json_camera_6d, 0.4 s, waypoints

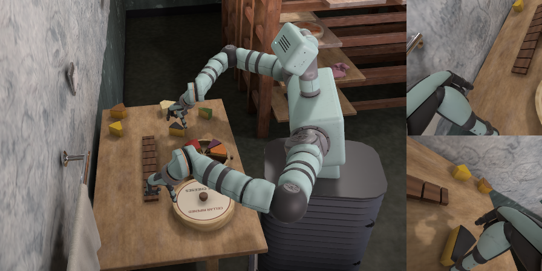R -112 -54 1696, 2 78 62, -82 -35 46, 55, tips 13 -7 104, 13 85 105, 5 37 62. L -130 182 1223, 2 78 62, 95 17 -25, 55, tips 13 6 104, 13 -85 105, 6 -37 62. Base. Camera 1098, -2 -78 -62
{"right": {"position": [-0.112, -0.054, 1.696], "rotation": [-0.573, 0.520, -0.634, -0.819, -0.347, 0.456], "gripper": 0.055, "thumb": [0.013, -0.007, 0.104], "index": [0.013, 0.085, 0.105], "middle": [0.005, 0.037, 0.062]}, "left": {"position": [-0.130, 0.182, 1.223], "rotation": [0.297, -0.599, 0.744, 0.955, 0.169, -0.246], "gripper": 0.055, "thumb": [0.013, 0.006, 0.104], "index": [0.013, -0.085, 0.105], "middle": [0.006, -0.037, 0.062]}, "base": [0.000, 0.000, 0.000]}

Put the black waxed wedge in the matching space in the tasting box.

{"right": {"position": [-0.111, -0.042, 1.709], "rotation": [-0.572, 0.527, -0.629, -0.820, -0.343, 0.459], "gripper": 0.046, "thumb": [0.013, 0.000, 0.105], "index": [0.013, 0.077, 0.105], "middle": [0.005, 0.037, 0.062]}, "left": {"position": [-0.130, 0.182, 1.223], "rotation": [0.297, -0.599, 0.744, 0.955, 0.169, -0.246], "gripper": 0.055, "thumb": [0.013, 0.007, 0.105], "index": [0.013, -0.085, 0.105], "middle": [0.006, -0.037, 0.061]}, "base": [0.000, 0.000, -0.001]}
